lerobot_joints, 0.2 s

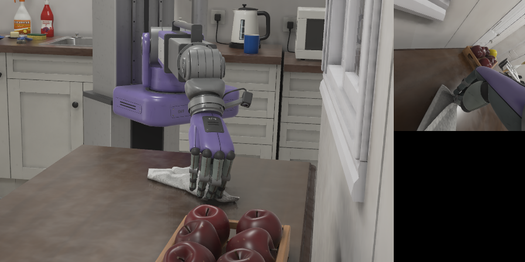R joints 31 93 276 1 -58 -9, 794 -432 931, -6 -5 -100, 91 -41 -3, 0, tips 14 42 122, 21 53 120, 4 54 124, -13 53 120, -29 55 107. Torso joints 593. Camera 1642 -1133 1299, -77 60 -23, 61 79 3
{"j1.pos": 31.1, "j2.pos": 93.3, "j3.pos": 276.2, "j4.pos": 1.2, "j5.pos": -57.8, "j6.pos": -8.9, "grip.pos": 0, "thumb_x.pos": 14.1, "thumb_y.pos": 42.0, "thumb_z.pos": 122.0, "index_x.pos": 21.3, "index_y.pos": 53.0, "index_z.pos": 120.4, "middle_x.pos": 4.4, "middle_y.pos": 54.0, "middle_z.pos": 123.5, "ring_x.pos": -12.8, "ring_y.pos": 53.4, "ring_z.pos": 120.4, "little_x.pos": -28.8, "little_y.pos": 55.5, "little_z.pos": 107.4, "t1.pos": 593.2}

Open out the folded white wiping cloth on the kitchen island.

{"j1.pos": 31.1, "j2.pos": 93.3, "j3.pos": 276.1, "j4.pos": 1.2, "j5.pos": -57.8, "j6.pos": -8.8, "grip.pos": 32, "thumb_x.pos": 15.1, "thumb_y.pos": 24.0, "thumb_z.pos": 122.0, "index_x.pos": 21.4, "index_y.pos": 71.0, "index_z.pos": 123.5, "middle_x.pos": 4.4, "middle_y.pos": 71.0, "middle_z.pos": 122.5, "ring_x.pos": -12.8, "ring_y.pos": 68.4, "ring_z.pos": 119.4, "little_x.pos": -27.8, "little_y.pos": 70.5, "little_z.pos": 108.4, "t1.pos": 593.2}
